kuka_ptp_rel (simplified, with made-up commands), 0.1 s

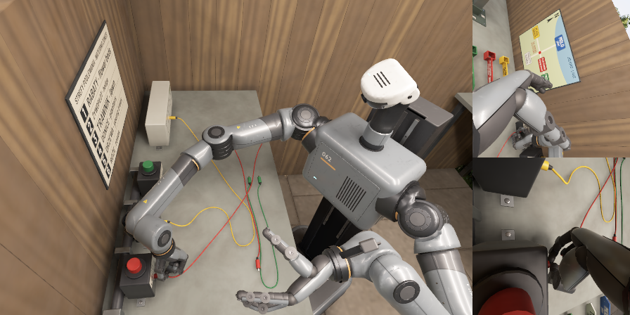R joints 75 40 -70 50 -83 87 2, 670 -121 45, 46 35 -82, -81 -21 -55, 0, tips 14 40 107, 25 54 109, 6 45 63, -14 42 56. L joints 36 63 -1 127 -125 60 -38, 547 96 414, 52 -85 8, -80 -46 39, 96, tips 17 13 122, 29 -106 123, 6 -107 125, -18 -107 121. Torso joints 586. Base. Camera 727 226 931, -43 -52 -73, -81 58 6

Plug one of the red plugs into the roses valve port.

R: GRIP(0.3)
R: SET_thumb({thumb_x -0.1, thumb_y -4.9, thumb_z 1.6})
R: SET_index({index_x 1.0, index_y 5.0, index_z 1.0})
R: SET_middle({middle_x 0.0, middle_y -1.0, middle_z 2.1})
R: SET_ring({ring_x -0.1, ring_y 0.0, ring_z 2.1})
